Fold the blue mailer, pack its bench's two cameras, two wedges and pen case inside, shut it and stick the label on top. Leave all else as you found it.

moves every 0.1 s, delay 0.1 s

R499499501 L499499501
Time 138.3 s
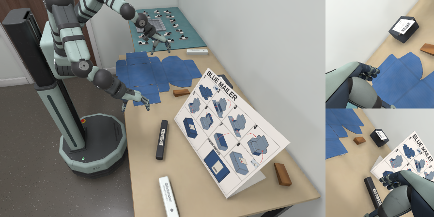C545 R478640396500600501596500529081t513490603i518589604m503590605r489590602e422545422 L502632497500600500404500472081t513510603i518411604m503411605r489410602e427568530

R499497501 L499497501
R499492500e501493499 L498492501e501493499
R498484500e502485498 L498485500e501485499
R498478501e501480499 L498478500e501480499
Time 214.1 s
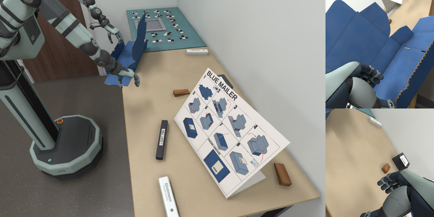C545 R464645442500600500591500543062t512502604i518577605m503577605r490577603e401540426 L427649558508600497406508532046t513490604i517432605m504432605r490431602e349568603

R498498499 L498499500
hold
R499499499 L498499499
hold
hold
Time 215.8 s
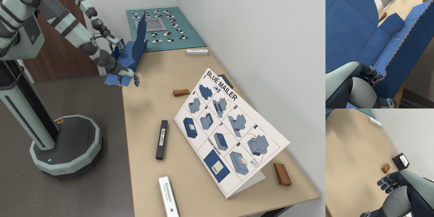C545 R464645442500600500590500543062t512502604i518577605m503577605r490577603e401540426 L426665557509600498405509530039t513487605i517435605m504436605r490435602e355575602

Lt500496500i500505500m500505500r500505500
Lt500496500i500505500m500505500r500505500
Lt500496500i500505500m500505500r500505500
Lt500496500i500505500m500505500r500505500
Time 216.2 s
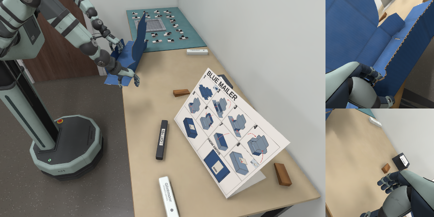C545 R464645442500600500590500543062t512502604i518577605m503577605r490577603e401540426 L426665557509600498405509531028t513482605i517441605m504441605r490440602e355575602

Lt500496500i500505500m500505500r500505500
Lt500495500i500505500m500505500r500505500
Lt500495500i500505500m500505500r500505500
Lt500495500i500506500m500505500r500505500
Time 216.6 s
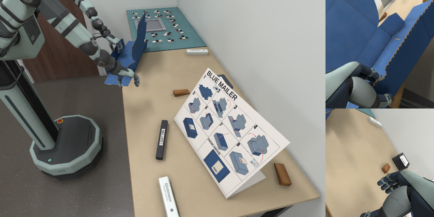C545 R464645442500600500590500543062t512502604i518577605m503577605r490577603e401540426 L426665557509600498405509531018t513478605i517447605m504447605r490446602e355575602

Lt500495500i500506500m500505500r500505500
Lt500495500i500506500m500505500r500505500
Lt500495500i500506500m499505500r500505500
Lt500495500m499505500r500505500
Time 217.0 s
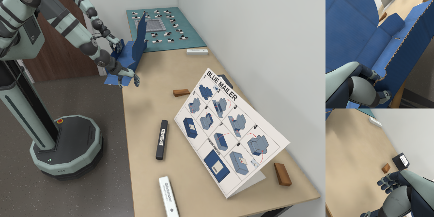C545 R464645442500600500590500543062t512502604i518577605m503577605r490577603e401540426 L426665557509600498405509531006t513472605i517454606m504453605r490452602e355575602

Lt500495500r500504500
Lt501487495i500509496m501503498r500506500
Lt503474487i499517492m501506496r500505500
L500500497t505465479i498522488m501509494
